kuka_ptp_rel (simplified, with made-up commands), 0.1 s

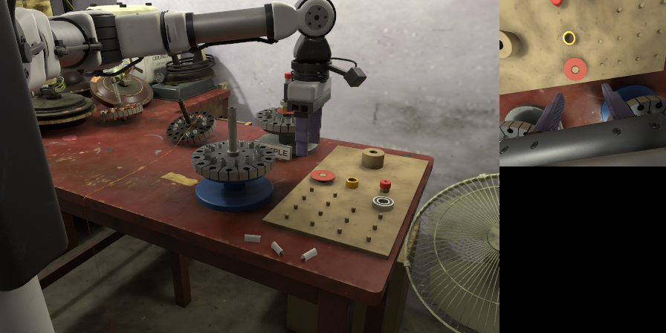R joints -26 84 85 98 94 95 27, 723 -210 83, -1 -1 -100, -99 15 1, 62. Torso joints 588. Base. Camera 9 -319 354, 87 28 -41, 30 -95 -1

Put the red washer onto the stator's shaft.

PTP_REL {A1 1.55, A2 -0.96, A3 0.63, A4 -1.65, A5 0.99, A6 -0.51, A7 -6.12}
